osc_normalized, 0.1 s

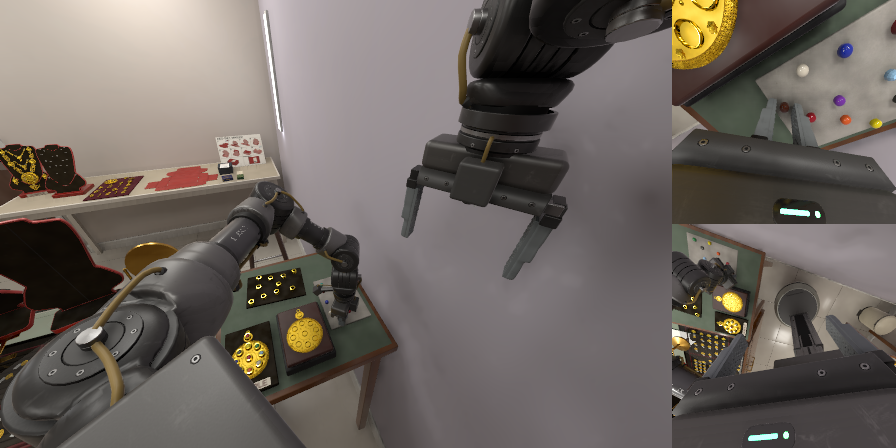R 379 75 539, 0 0 -100, 0 -100 0, 110. L 485 316 24, 0 0 -100, 95 31 0, 22. Base. Camera 119 56 716, 65 52 -56, 62 -78 0

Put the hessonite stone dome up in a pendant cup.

[0.000, 0.000, 0.000, 0.000, 0.000, 0.000, -1.00, 0.002, -0.002, 0.000, -0.005, -0.004, -0.006, 1.00, 0.000, 0.000, 0.000]
